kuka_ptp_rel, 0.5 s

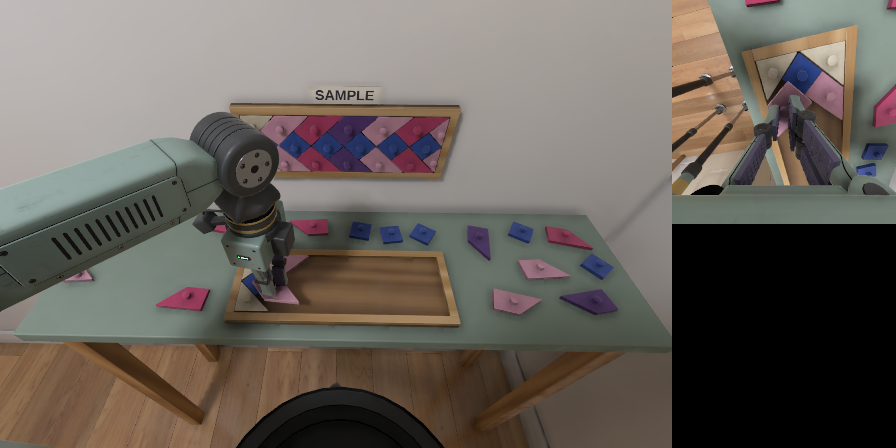R joints -96 109 75 137 67 86 -122, 511 116 67, 0 0 -100, 98 -19 0, 10. Torso joints 582. Base. Camera 235 2 510, 67 2 -74, 3 -100 0

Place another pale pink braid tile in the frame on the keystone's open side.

PTP_REL {A1 0.11, A2 0.12, A3 0.79, A4 0.68, A5 0.07, A6 -1.09, A7 -3.90}
GRIP(0.3)
